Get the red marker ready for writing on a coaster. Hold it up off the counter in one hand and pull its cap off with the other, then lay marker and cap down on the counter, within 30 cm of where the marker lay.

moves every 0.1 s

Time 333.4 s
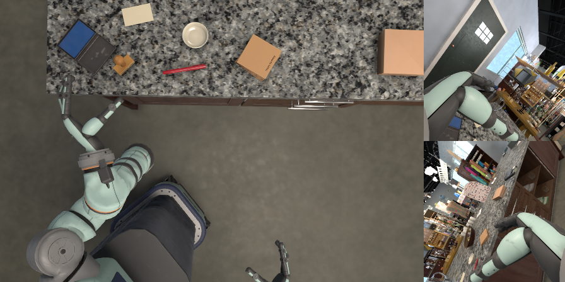C589 R531673183453492588580537546081t513490603i518589604m503590605e543717079 L442640274539503592592507460081t513510603i518411604m503411605e446714238

R499499499 L499499499
Rm500499500
R499498500i498500500m500484499
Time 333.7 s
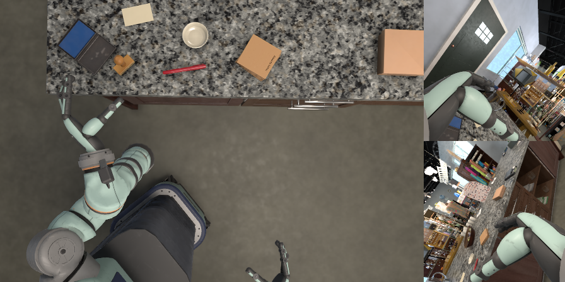C589 R531673183453492588580538546081t513490603i518589604m503589605e543717079 L442640274539503592592507460081t513510603i518411604m503411605e446714238

Ri496500500m500463488
Ri496500500m501452468
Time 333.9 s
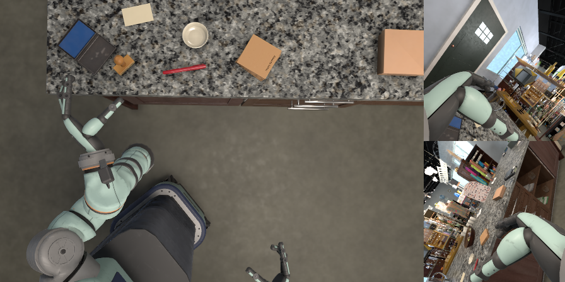C589 R531673183453492588580538546074t513490603i515589604m503563600e543717080 L442640274539503592592507460081t513510603i518411604m503411605e446714238

Ri497500500m502463463
Rm501483472
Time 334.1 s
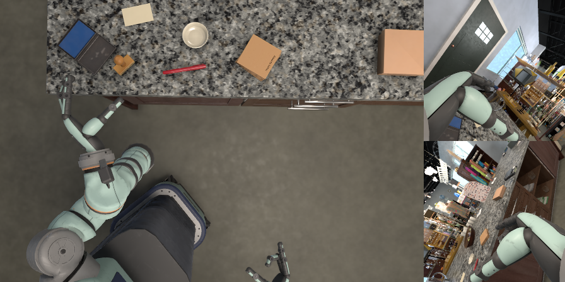C589 R531673183453492588580538546061t513490603i514589604m505538573e543717080 L442640274539503592592507460081t513510603i518411604m503411605e446714238

hold
Rm500498494
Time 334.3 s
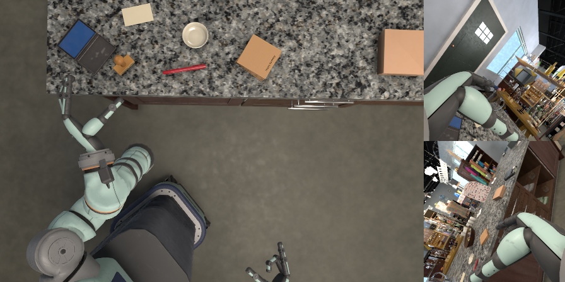C589 R531673183453492588580538546061t513490603i513589604m505537566e543717080 L442640274539503592592507460081t513510603i518411604m503411605e446714238

Rm500500496
Lm500501500
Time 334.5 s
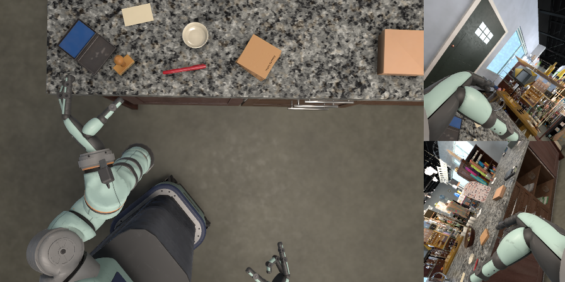C589 R531673183453492588580538546060t513489603i513589604m505536564e543717080 L442640274539503592592507460081t513510603i518411604m503411605e446714238

Li498500500m500516499
Li496500500m500537488
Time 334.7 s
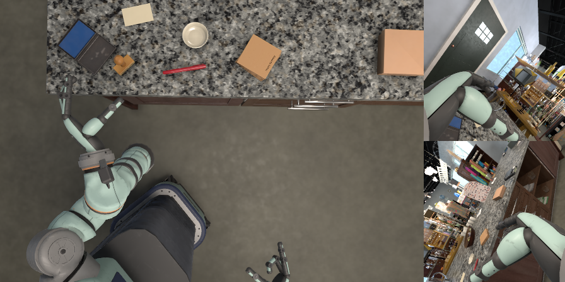C589 R531673183453492588580538546061t513489603i513589604m505537563e543717080 L442640274539503592592507460081t513510603i517411604m503420605e446714238

Li496500500m501547468
Li497500500m502537463
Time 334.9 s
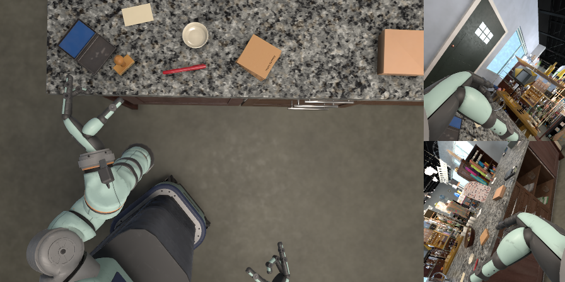C589 R531673183453492588580538546061t513489603i513589604m505537563e543717080 L442640274539503592592507460065t513510603i514411604m504454586e446714238

Lm501517472
hold
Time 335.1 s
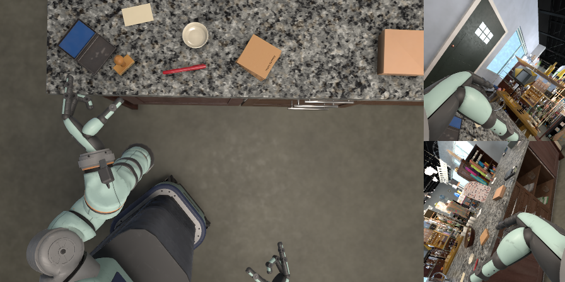C589 R531673183453492588580538546061t513489603i513589604m505537563e543717080 L442640274539503592592507460061t513510603i513411604m505463570e446714238

Lm500502494
Lm500500496
